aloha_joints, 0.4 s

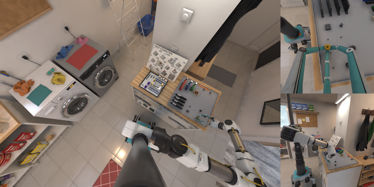R joints 69 100 -93 102 126 -56 35, 363 -512 33, 21 52 -83, 65 -71 -28, 7, tips 0 -11 199, 10 6 199, -7 3 198. Torso joints 424. Base. Camera 33 7 1064, 34 14 -93, 37 -93 -1
[1.208, 1.743, -1.630, 1.788, 2.195, -0.972, 0.618, 0.04, 0.000, -0.011, 0.199, 0.010, 0.006, 0.199, -0.007, 0.003, 0.198, 0.424, 0.000, 0.000, 0.000]

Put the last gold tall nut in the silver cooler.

[1.177, 1.746, -1.603, 1.874, 2.031, -0.936, 0.766, 0.00, 0.000, -0.008, 0.197, 0.006, 0.001, 0.197, -0.006, 0.003, 0.198, 0.424, 0.000, 0.000, 0.000]
